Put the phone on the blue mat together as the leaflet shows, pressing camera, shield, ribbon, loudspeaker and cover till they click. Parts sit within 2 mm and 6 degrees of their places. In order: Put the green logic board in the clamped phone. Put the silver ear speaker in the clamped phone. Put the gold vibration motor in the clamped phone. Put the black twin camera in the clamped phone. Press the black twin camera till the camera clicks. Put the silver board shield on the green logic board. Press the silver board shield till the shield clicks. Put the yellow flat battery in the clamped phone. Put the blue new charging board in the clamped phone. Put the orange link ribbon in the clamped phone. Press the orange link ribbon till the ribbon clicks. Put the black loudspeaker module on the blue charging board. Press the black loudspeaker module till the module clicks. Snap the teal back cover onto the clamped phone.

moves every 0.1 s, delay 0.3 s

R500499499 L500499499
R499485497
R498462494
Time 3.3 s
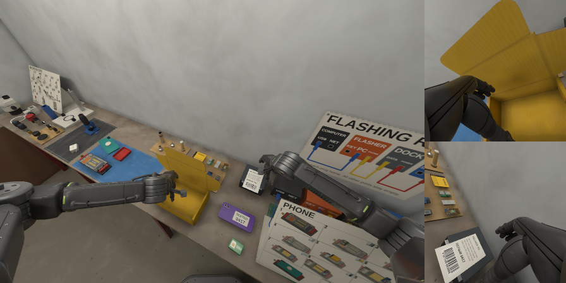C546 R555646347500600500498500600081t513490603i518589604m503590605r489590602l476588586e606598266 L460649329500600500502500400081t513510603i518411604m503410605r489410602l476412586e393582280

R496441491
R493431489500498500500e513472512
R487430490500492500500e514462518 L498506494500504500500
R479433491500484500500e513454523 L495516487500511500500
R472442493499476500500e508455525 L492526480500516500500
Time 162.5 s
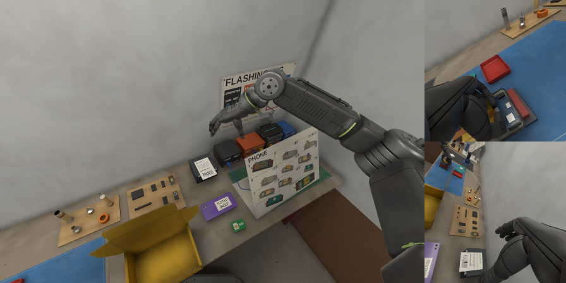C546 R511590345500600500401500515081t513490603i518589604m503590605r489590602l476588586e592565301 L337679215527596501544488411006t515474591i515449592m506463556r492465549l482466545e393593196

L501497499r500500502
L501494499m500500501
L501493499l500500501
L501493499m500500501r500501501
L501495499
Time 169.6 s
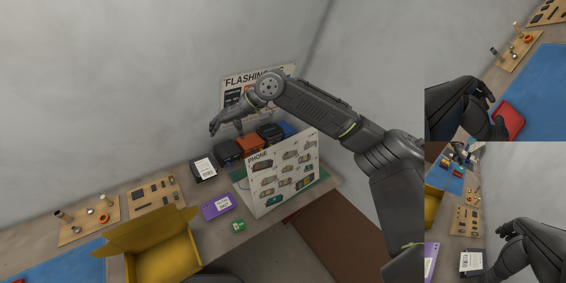C546 R511591345500600500401500515081t513490603i518589604m503590605r489590602l476588586e592565300 L344656243500600499518499402015t514479591i515442592m505463562r492466556l482468549e396574181

L547483564501520499500
L551483561501522499500
L556484558500523499500
L558485555500524500500
L560486554501525500500e475481557
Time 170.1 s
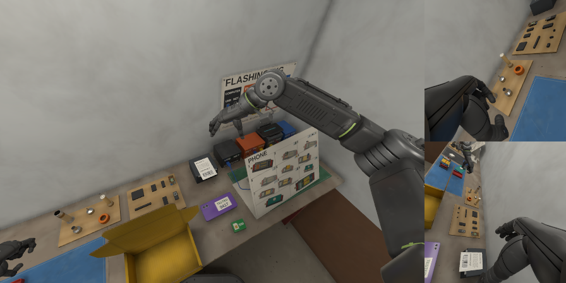C546 R511591344500600500401500515081t513490603i518589604m503590605r489590602l476588586e592565300 L363648275500600500489500401014t514479591i515442592m505463562r492466556l482468549e382566195

L561488552501525500500e477477566
L564492550501524499500e481480573
L567499547500523499500e488488574
L570506542500521499500e495498574
L571512538500520500500e502504574
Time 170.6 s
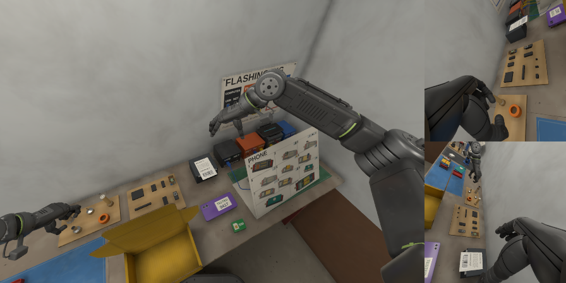C546 R511590344500600500401500515081t513490603i518589604m503590605r489590602l476588586e592565300 L384643296499600500459500409014t514479591i515442592m505463562r492466556l482468549e373559213

L572516535501519500500
L572519534501518500500
L572520533501518500500
L571521532500518500500
L571521533501518500500
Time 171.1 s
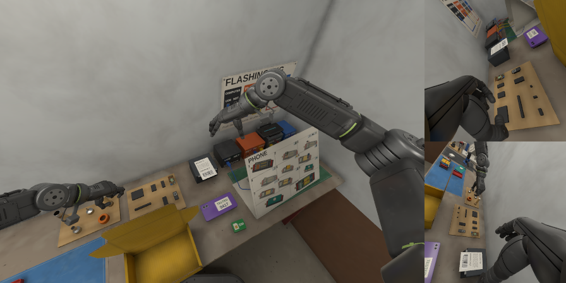C546 R511590344500600500401500515081t513490603i518589604m503590605r489590602l476588586e593564300 L412645314500600499433499426014t514479591i515442592m505463562r492466556l482468549e371557244

L570523532501517500500
L564531530501515500500e546531556
L554541525501513500500e547539544
L535550516e540545526
L518551507501504500500e529544509
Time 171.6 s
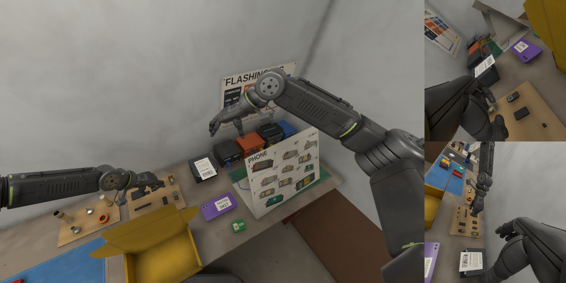C546 R511590344500600500401500515081t513490603i518589604m503590605r489590602l476588586e592564300 L444656329500600499415499448014t514479591i515442592m505463562r492466556l482468549e387567279

L504537501e516532500
Le508517499
hold
L499500499501500500500
hold
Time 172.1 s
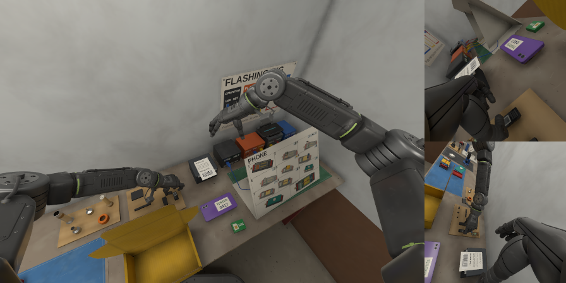C546 R511590344500600500401500515081t513490603i518589604m503590605r489590602l476588586e592564299 L457674334500600499410500457014t514479591i515442592m505463562r492466556l482468549e398581285

hold
L499501499
L499510499
L499520500
L499522500
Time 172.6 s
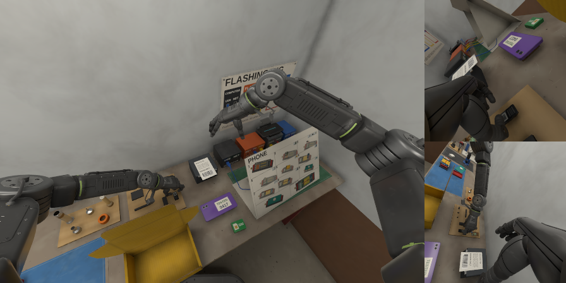C546 R511590344500600500401500515081t513490603i518589604m503590605r489590602l476588586e592564300 L456675335500600500410500457014t514479591i515442592m505463562r492466556l482468549e398582284

L499518499501499500500
hold
L500504498
hold
hold
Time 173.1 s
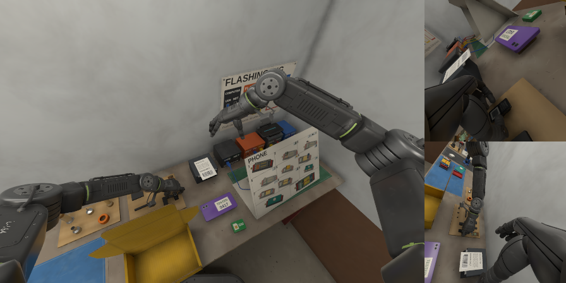C546 R511590344500600500401500515081t513490603i518589604m503590605r489590602l476588586e592564299 L456682335500600500410500456014t514479591i515442592m505463562r492466556l482468549e401589283

hold
Lt500496500i500506500
hold
Lt500496500i500506500
Li501506500
Lt500501499i500502498
Lt500498498i501504497m500500497r500500498l501499499
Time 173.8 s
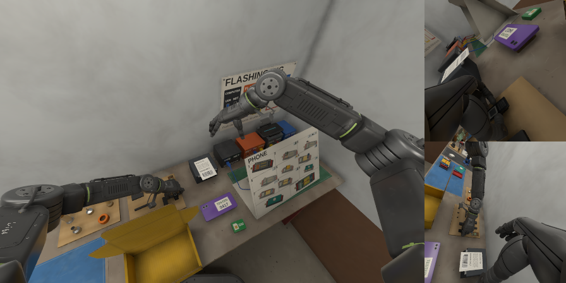C546 R511590344500600500401500515081t513490603i518589604m503590605r489590602l476588586e592564300 L456683335500600501410500456009t514476591i515446592m505463562r492466556l482468549e401589283

Ll501499498
Lt501495499i501504499r500500497
Lm500500497l500500498
Lr500500498l500500498
Lm500500497r500500498
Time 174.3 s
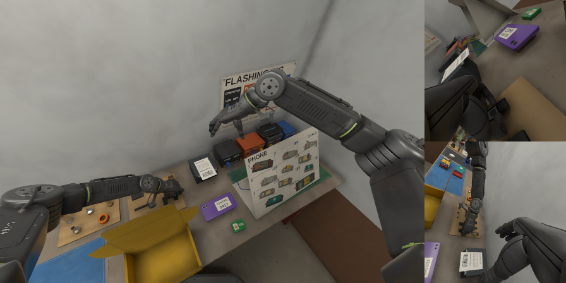C546 R511590344500600500401500515081t513490603i518589604m503590605r489590602l476588586e592564300 L455683335500600501410500456007t514476590i515449591m505463560r492466554l482467548e401589283

hold
L501499499m500500498r500500498l500499498
L501494499
L500486499
L498471499t501496498i500503499m500499499r500499499e489474506
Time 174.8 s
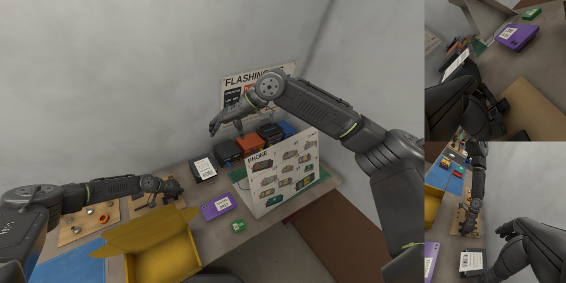C546 R511590344500600500401500515081t513490603i518589604m503590605r489590602l476588586e592565300 L455683335500600501410500456007t514476591i516449591m505463556r492466551l482467546e401589283

L494456497
L479448493
L464447487499500500500
L449452482t500496497r499499499
L441458478
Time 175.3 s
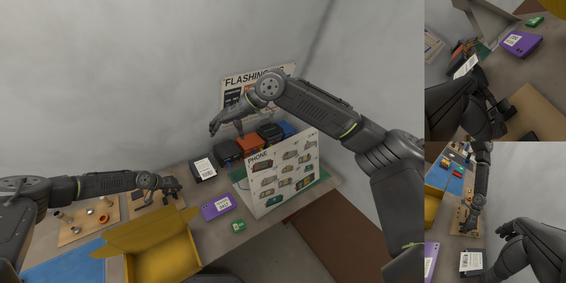C546 R511591344500600500401500515081t513490603i518589604m503590605r489590602l476588586e592565299 L453671334500600501410501456007t515476591i515450592m505462554r492466549l482466544e395578283

L435468474499500500500e464479451
L433476471e470482451
L432485469
L431490467
L431494465
